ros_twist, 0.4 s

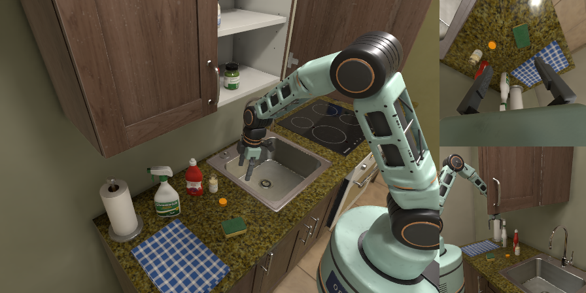R 220 -475 1201, 14 -4 -99, 30 96 0, 76. Camera 671 122 1851, -40 -70 -59, -87 49 1

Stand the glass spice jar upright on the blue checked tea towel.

twist: {linear: {x: -0.003, y: -0.182, z: -0.151}, angular: {x: -0.03, y: -0.08, z: -0.15}}
gripper: {position: 0.071}
